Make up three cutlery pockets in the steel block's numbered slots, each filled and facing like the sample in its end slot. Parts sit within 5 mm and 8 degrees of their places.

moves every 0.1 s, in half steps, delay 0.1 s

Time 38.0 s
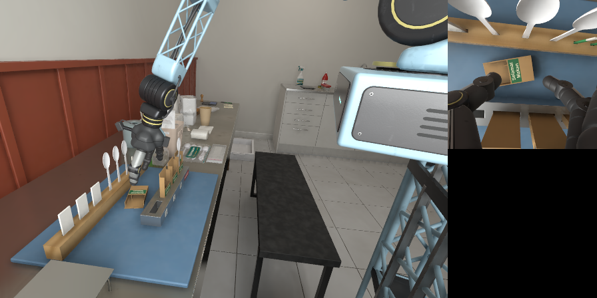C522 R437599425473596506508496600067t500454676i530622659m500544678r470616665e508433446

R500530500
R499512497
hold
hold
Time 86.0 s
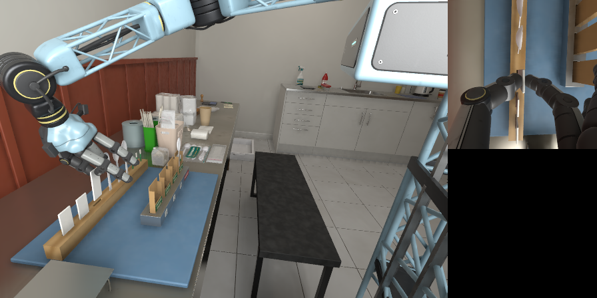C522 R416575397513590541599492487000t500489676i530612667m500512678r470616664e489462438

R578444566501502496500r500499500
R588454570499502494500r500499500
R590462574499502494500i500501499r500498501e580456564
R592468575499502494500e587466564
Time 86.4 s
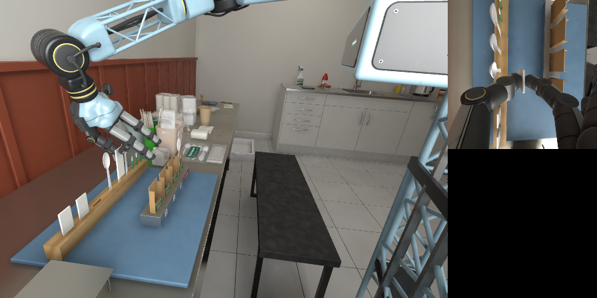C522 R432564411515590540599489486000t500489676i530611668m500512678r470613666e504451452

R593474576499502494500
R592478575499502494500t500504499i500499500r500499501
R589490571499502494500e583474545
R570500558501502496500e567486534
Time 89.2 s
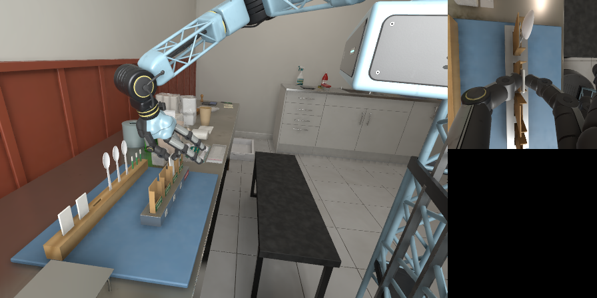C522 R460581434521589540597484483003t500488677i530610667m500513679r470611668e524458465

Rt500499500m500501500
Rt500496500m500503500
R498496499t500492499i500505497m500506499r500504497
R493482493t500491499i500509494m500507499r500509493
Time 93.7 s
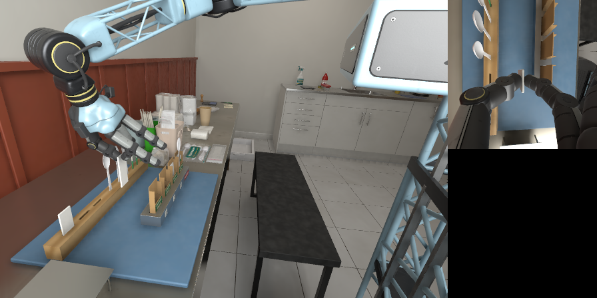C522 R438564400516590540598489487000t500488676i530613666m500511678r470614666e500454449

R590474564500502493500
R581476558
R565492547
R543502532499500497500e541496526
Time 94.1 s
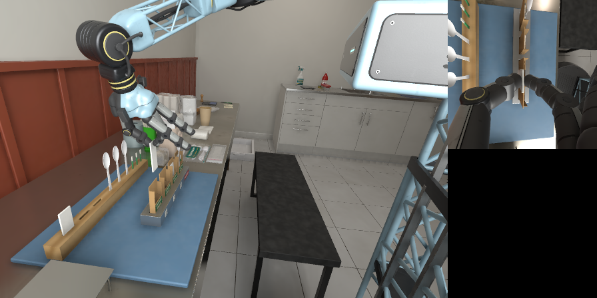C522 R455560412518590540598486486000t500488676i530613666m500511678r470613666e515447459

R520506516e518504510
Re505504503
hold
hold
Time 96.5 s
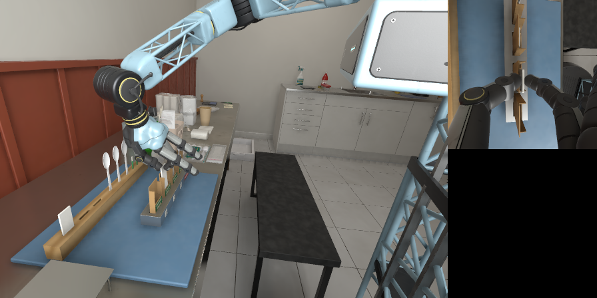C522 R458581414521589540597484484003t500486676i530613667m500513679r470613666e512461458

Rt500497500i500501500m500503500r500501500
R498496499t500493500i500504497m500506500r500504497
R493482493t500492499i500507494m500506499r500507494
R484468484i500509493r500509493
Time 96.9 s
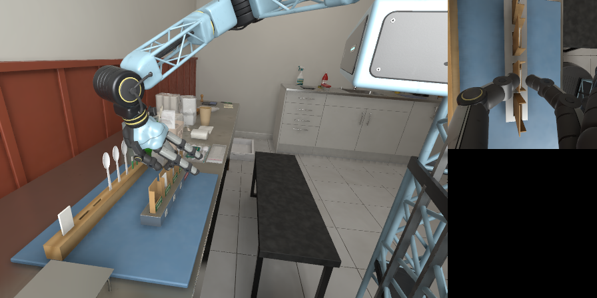C522 R457579413521589540597484484015t500480676i530618663m500518678r470618663e512461458

R465470466499500502500i500507494r500507494
R444482447501498503500i500505496m500501500r500505496e452504467
R426496427501498503500e433518449
R415502415501498503500i500502498e423526435
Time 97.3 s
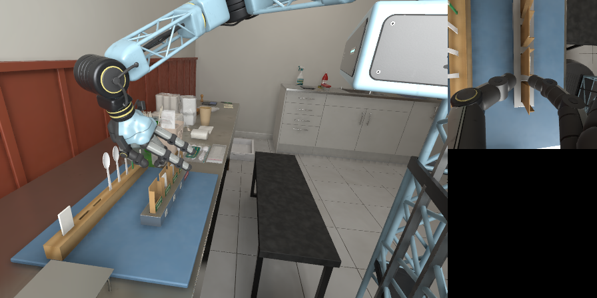C522 R447576403520589540598485484018t500478675i530624658m500519678r470624657e503461451

R410504412499498504500e421524428
R413514411501498506500r500501499e421524421
R413518411500496507500e428532421
R410514412
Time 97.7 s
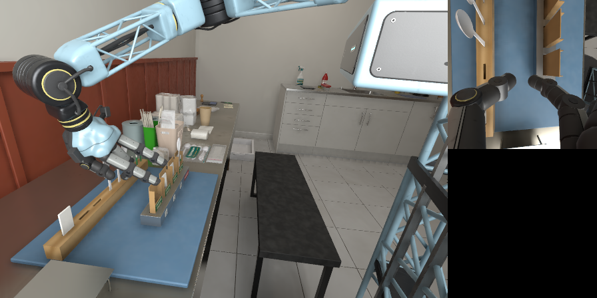C522 R427578382516590541598488486018t500478675i530625657m500519678r470623658e487466435

R415520415499498504500
R417524419501498506500
R438532435
R459536457499498504500e475534451
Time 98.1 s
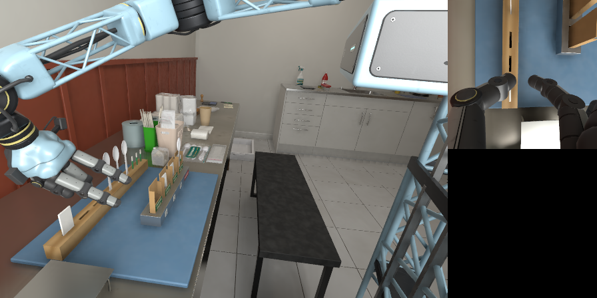C522 R412584367515590541599490487018t500478675i530625657m500519678r470623658e475472416

R481540482
R493542495
R499528502
hold
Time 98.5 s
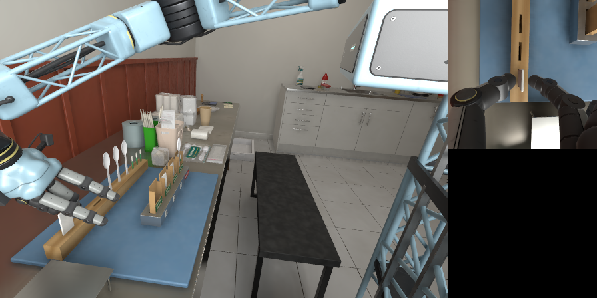C522 R410590365514590541599491487018t500478675i530625657m500519678r470623658e473477412

hold
hold
R502498501t500501500m500499500
Rt500504500m500496500
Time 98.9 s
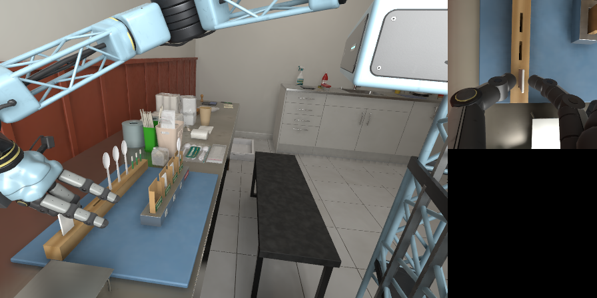C522 R410590365513590541599491487018t500478675i530625657m500519678r470623658e473477413

hold
Rt500504500m500496500
Rt500504500m500495500
Rt500504500
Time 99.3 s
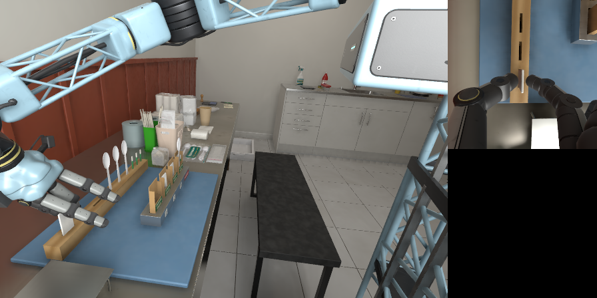C522 R410590365513590541599491487009t500482675i530625657m500515678r470623658e473477413

R500500500t500504500m500495500
Rt500504500m500495500
Rt500504500m500495500
R500496500t500499500m500499499
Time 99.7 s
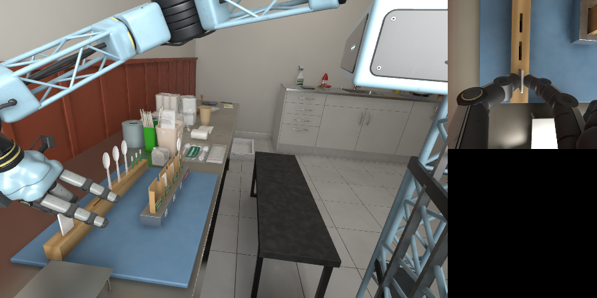C522 R410590365513590541599491487001t500486676i530625657m500510679r470623658e473477413

R500476500t500501499i500496503m500496498r500499501
R502454501i500493506r500497503
R507440505t500504499i500493506m500495498r500496504
R515440510i500493505r500496504
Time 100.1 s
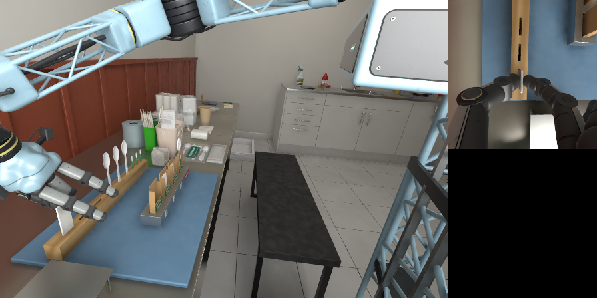C522 R411582366513590541599492487001t500486675i530619662m500510678r470621660e474472415

R539442524i500493505e523468545
R562444540499502497500i500494504r500498502
R585446556499502494500i500496503r500497502
R596448561499502494500
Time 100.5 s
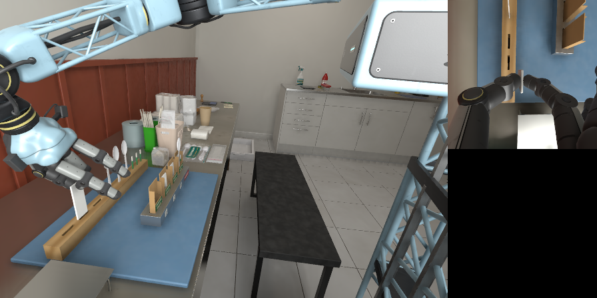C522 R422571373514590541599491487000t500486676i530612667m500510678r470617664e481464428

R602454563500502493500e565458581
R604456564500502493500r500497502
R603462566500502493500r500496502e576464576
R600470563500502493500e575468568
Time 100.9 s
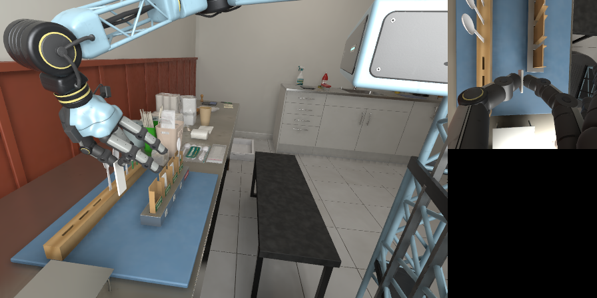C522 R443562386517590540598488486000t500486676i530611668m500510678r470613666e496455444

R580486550e560482551
R555500533501502496500
R526506515
hold
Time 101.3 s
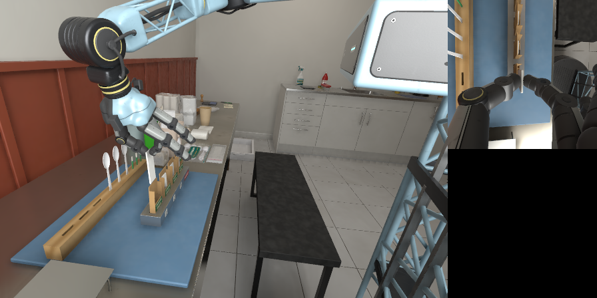C522 R455560394519590540598486486000t500486676i530611668m500510678r470611667e505452452

hold
hold
R502514501
R503528502502502501500
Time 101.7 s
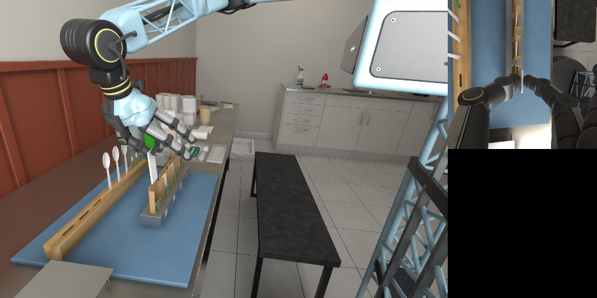C522 R455561394520589540598485485000t500486676i530611668m500510678r470611667e505452452

R503538499
R501538498
R501540496e494530498
R501542496
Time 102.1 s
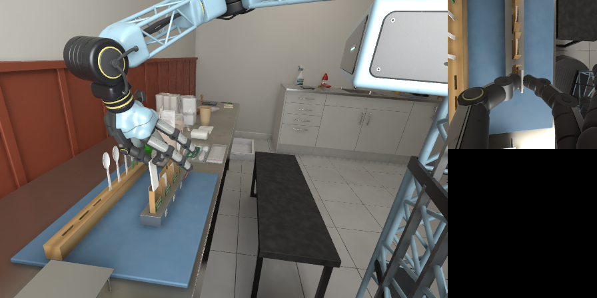C522 R456569394520589541598486484000t500486676i530611668m500510678r470611667e503457451

R501544496
R498544499
R502542501
R504538501e503528502
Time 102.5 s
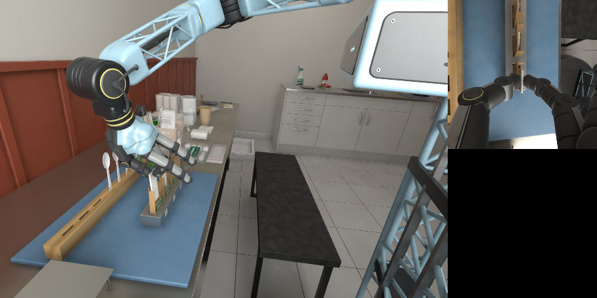C522 R456578394520589541598485484000t500486676i530611668m500510678r470611667e502463450

R503522499
hold
hold
hold
Rt500502499m500497499
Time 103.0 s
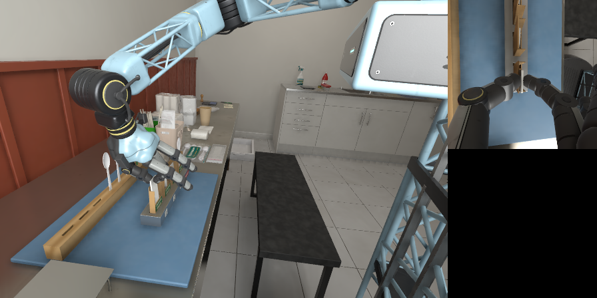C522 R456581394520589541598486484000t500486676i530611668m500510678r470611667e502466450

R500498500t500501500m500499500
Rt500499500m500501500
hold
Rt500499500
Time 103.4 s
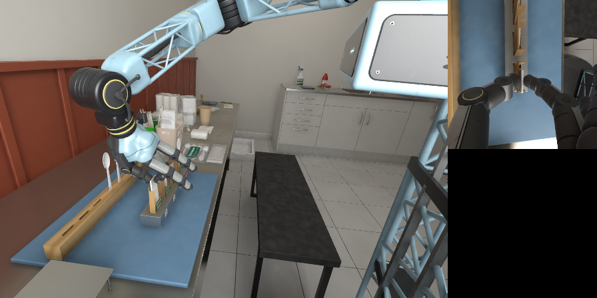C522 R456581394520589541598486484003t500485676i530611668m500511678r470611667e502466450

Rt500498500m500501500
Rt500496500m500503500
R500494500t500493500i500505497m500507500r500505497
R498474503499500502500t500495500i500509494r500509494
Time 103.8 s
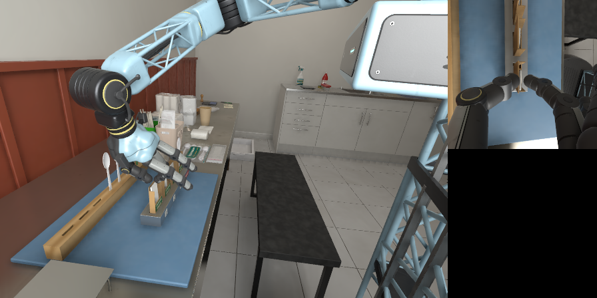C522 R456581394520589541598486484009t500482676i530612667m500514678r470612667e502465450

R495452511i500510492m500505500r500510493
R482446534497500501500i500508494r500508493
R465452558496500499500i500505496r500506495e530466523
R451456583494500501500e540468530
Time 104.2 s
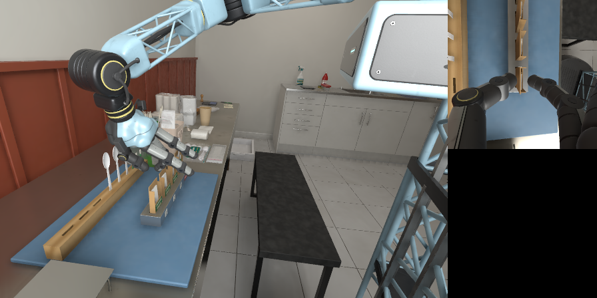C522 R452571400519590539598486485017t500479676i530622660m500519678r470622659e506458453

R444458595493502503500e540470527
R441460603495502504500i500502498e538472526
R439466603494500505500e537480523
R435466606494500505500e529482518
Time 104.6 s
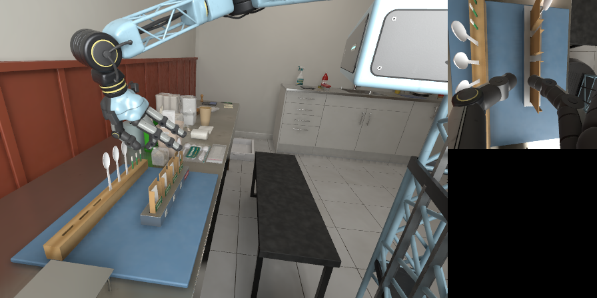C522 R439562420517592534598487485017t500479676i530623659m500519678r470624657e514452459

R439478606492500504500e524496514
R436486607492500504500e513504509
R440504602494500505500e508516506
R451530583497500505500e500530500
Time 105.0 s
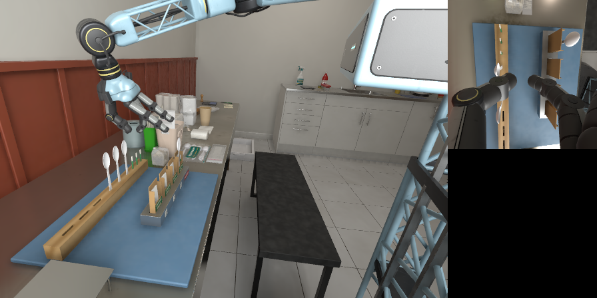C522 R426560442516595529598488485017t500479676i530623659m500519678r470624657e517453461

R463554562497500505500
R477580537498500503500
R487600523497500505500
R496610509
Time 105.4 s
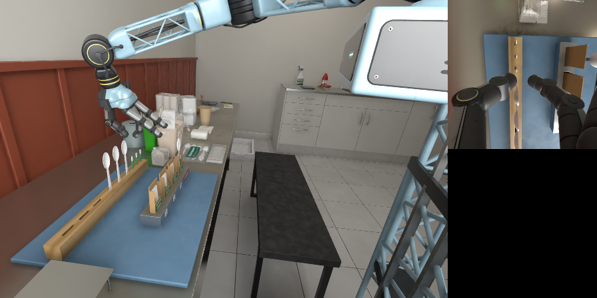C522 R420575451514596525598490485017t500479676i530623659m500519678r470624657e515464459

R499600502498498503500e492566490
R501578496e498554492
R502556494499500502500
R502530497
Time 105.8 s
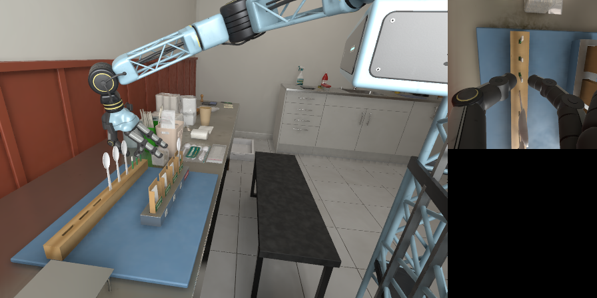C522 R420591452513596524598490486017t500479676i530623659m500519678r470624657e513475457

hold
R501500498
hold
hold
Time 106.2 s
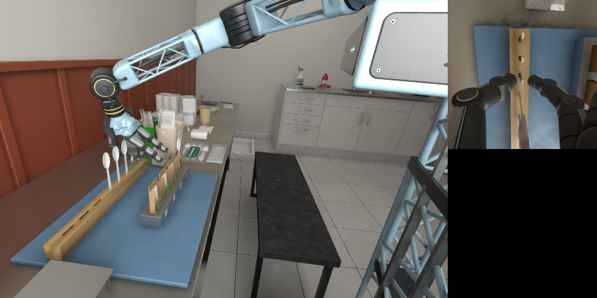C522 R420592452513596524598491485017t500479676i530623659m500519678r470624657e513475457

R500500500
R500500500500498500500t500504500i500502498m500496500
R499500497502494501500t500505500m500495500
R499500497502494501500t500505500m500495500
Rt500505500m500495500
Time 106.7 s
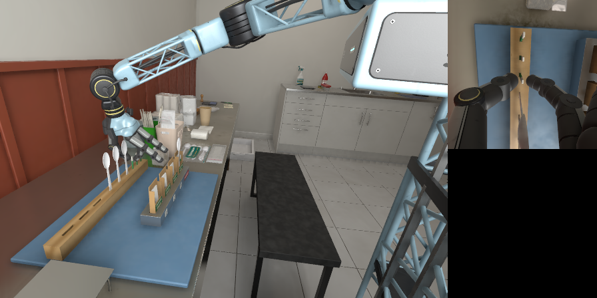C522 R420593451512596525599491488009t500483676i530622660m500515678r470624657e513475457

Rt500505500m500495500
Rt500505500m500495500
Rt500505500m500494500
Rt500501500m500498499
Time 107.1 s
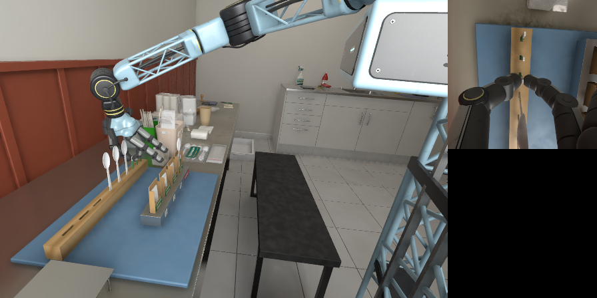C522 R420593451512596525599491488000t500487676i530622660m500511679r470624657e514475457

Rt500502498i500500499m500495497r500496504
Rt500502498i500498502r500493506
R500488500t500505499i500497502m500493498r500493506
R500466500t500505499i500499501m500494499
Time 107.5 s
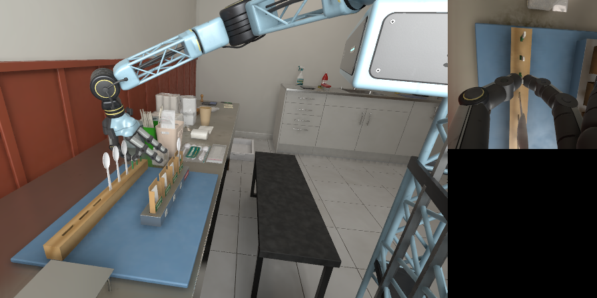C522 R420591451512596525599491488000t500487676i530617664m500510678r470618663e514474458

R500448500r500496503
R500440500
R500428500499500497500i500501499m500494497r500497502
R500406500r500497502e510448510
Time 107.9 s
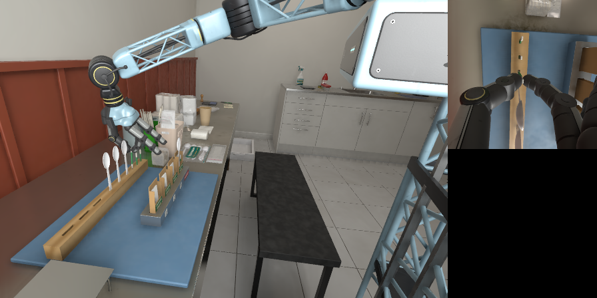C522 R420580451512596525599491489000t500488676i530617664m500510679r470615665e515466459

R501390498498500496500e510440510
R504384501i500498501r500497502e512434508
R511384498499502494500e513434506
R521388495499502494500i500496502
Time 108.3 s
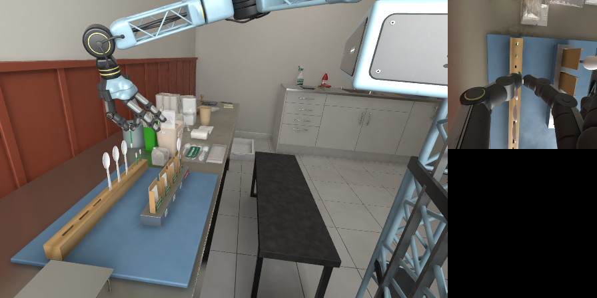C522 R421556451514596525599489488000t500488676i530615665m500510678r470612667e518453461

R534410492499502494500i500495503
R550440488
R566476482499500494500
R582506476499500494500e553490525
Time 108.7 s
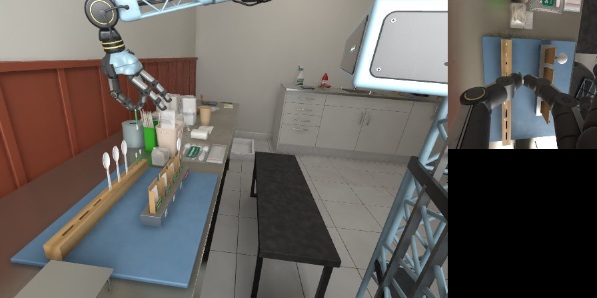C522 R431543449516596524598486488000t500488676i530611667m500510678r470611667e526442464

R594530472499502494500e557506527
R600548471499502494500e555514526
R596558474499502494500e552520523
R587566475
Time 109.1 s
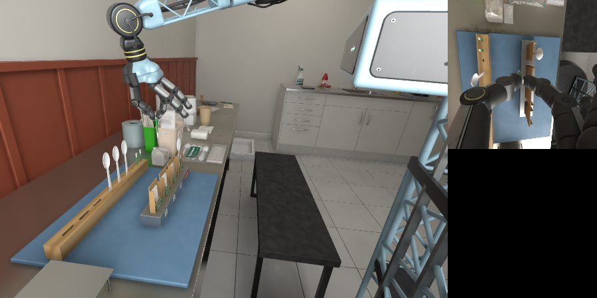C522 R451551443519595524598484487000t500488676i530610668m500510678r470611667e537445470

R567562480498500496500
R538552487498500496500
R516534494
R504516498
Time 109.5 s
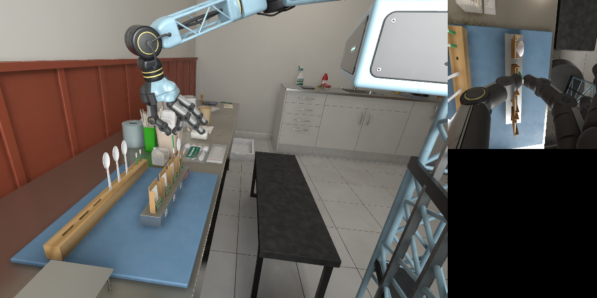C522 R460562441521595523597482487000t500488676i530610668m500510678r470611667e540449472

hold
R500500500
hold
hold
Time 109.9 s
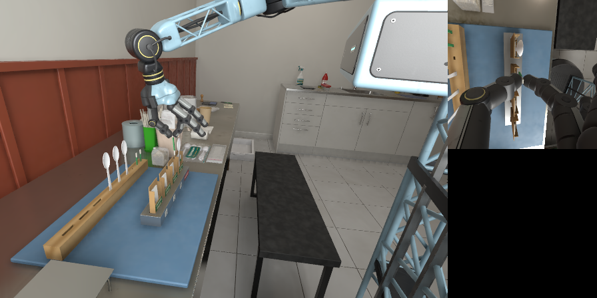C522 R460563440521595523597481487000t500488676i530610668m500510678r470611667e540449472

R500512500
R498528499499502497500
R497538501e491530499
R498540503e493532503
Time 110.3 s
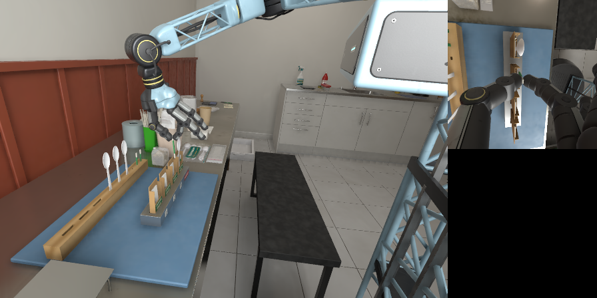C522 R460567441523595523597480486000t500488676i530610668m500510678r470611667e539453471

R501540503e496528499
R501540503e493526500
R499540502
R501540498
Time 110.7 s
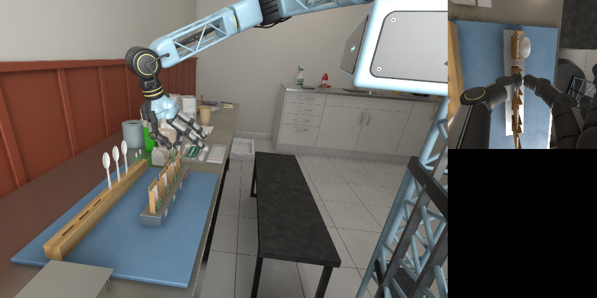C522 R460576441523595523597480486000t500488676i530610668m500510678r470611667e538459471

R501532498
R503526499
R503514499
hold
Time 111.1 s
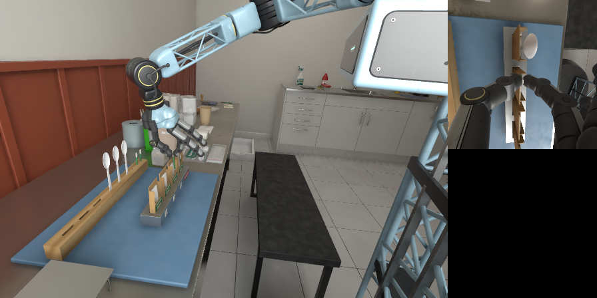C522 R460581441523595523597480486000t500488676i530610668m500510678r470611667e537462471

hold
hold
Rt500503499m500495498
R500498500t500501500m500498500
Rt500499500m500501500
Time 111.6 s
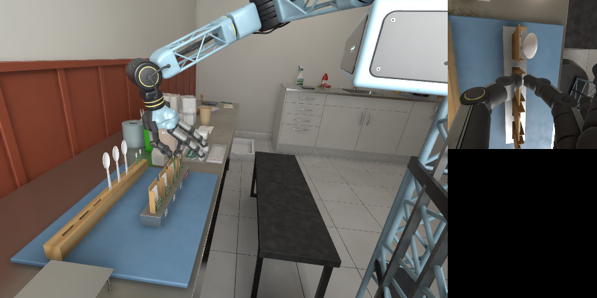C522 R460581441523595523597480486000t500488676i530610668m500510679r470611667e537462471

R500498500
Rt500499500
Rt500499500m500501500
Rt500496500m500503500
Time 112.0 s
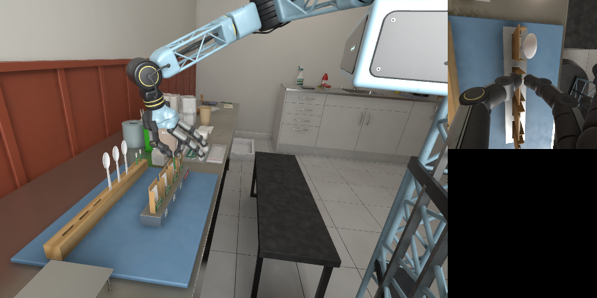C522 R460581441523595523597480486002t500486677i530610668m500512679r470611667e537461471

R498496499t500493499i500505497m500506499r500504497
R496474502t500493499i500509494m500507499r500509494
R489454505i500511492r500510492e505476503
R469456517501500503500i500508493r500508493e497482501
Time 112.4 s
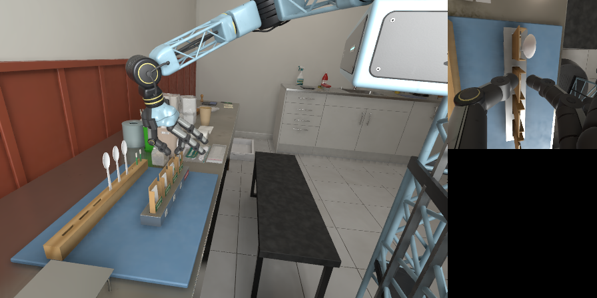C522 R459576441522595523597480486015t500480676i530618662m500518678r470619662e537459471

R445474528501500503500i500506495r500505495e480496494
R415488543501500506500r500504497
R396498552501500506500
R387502558502498508500
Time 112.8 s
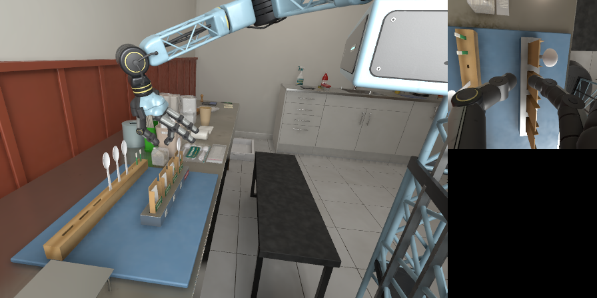C522 R444573449520595523598483486017t500479676i530625657m500519678r470625657e530459468

R389512555503498509500e438528470
R404530548503500509500e447540471
R426546537502500508500e453546473
R455562523e469548479
